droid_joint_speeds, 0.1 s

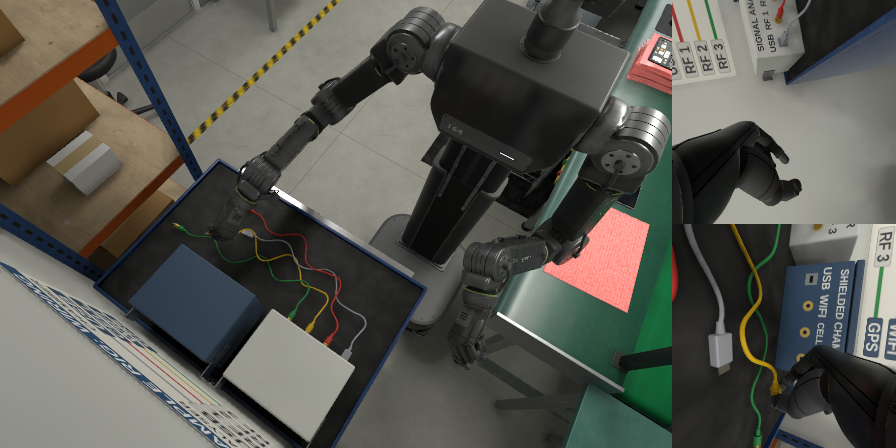R joints -1 34 2 99 14 -46 -36, 531 -441 48, 35 -64 -69, 87 50 -2, 0, tips 13 32 105, 13 50 107, 5 37 55, -8 34 49, -18 34 44. L joints 0 12 -25 129 -36 -80 -22, 466 208 135, 35 74 -57, -91 42 0, 13, tips 13 -21 104, 12 -57 106, 5 -36 62, -8 -33 56, -18 -33 49. Torso joints 916. Base. Camera 714 20 958, -37 -23 -90, -57 82 3

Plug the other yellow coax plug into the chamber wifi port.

[-0.10, 0.46, -0.25, 0.11, 0.88, 0.31, -0.42, 1.00, 0.000, 0.000, 0.000, 0.000, 0.000, 0.000, 0.000, 0.000, 0.000, 0.000, 0.000, 0.000, 0.000, 0.000, 0.000, 0.00, 0.00, 0.00, 0.00, 0.00, 0.00, 0.00, 0.84, 0.000, 0.000, 0.000, 0.000, 0.000, 0.000, 0.000, 0.000, 0.000, 0.000, 0.000, 0.000, 0.000, 0.000, 0.000, 0.000, 0.000, 0.000, 0.00]
